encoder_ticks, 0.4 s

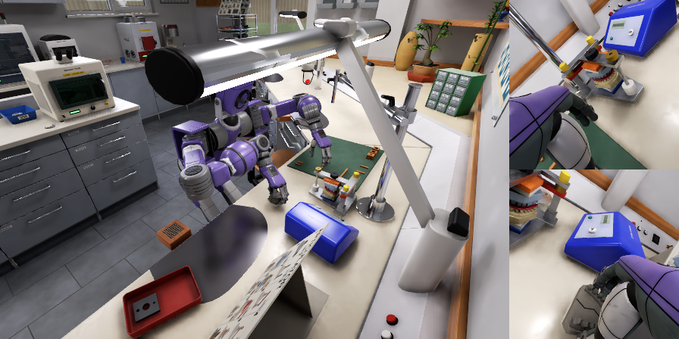R joints 129 43 -85 135 62 -103 103, 457 -109 52, 1 0 -100, 96 -27 1, 54, tips 15 13 124, 24 85 126, 7 79 125, -10 40 60. L joints 140 71 -90 127 81 -68 38, 477 200 91, 0 0 -100, -92 38 0, 75, tips 15 -1 125, 24 -92 126, 6 -92 126, -10 -40 66. Torso joints 312. Base. Camera 889 -763 690, -54 64 -54, 78 63 -2
3513,2535,1079,3579,2752,872,3215,54,15,13,124,24,85,126,7,79,125,-10,40,60,3636,2856,1024,3498,2975,1271,2476,75,15,-1,125,24,-92,126,6,-92,126,-10,-40,66,312,0,0,2048

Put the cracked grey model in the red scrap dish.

3530,2714,1104,3607,2778,930,3086,39,17,43,117,23,70,125,6,65,122,-10,42,57,3636,2856,1024,3498,2975,1270,2476,75,16,-1,125,24,-92,126,6,-92,126,-10,-40,65,312,0,0,2048
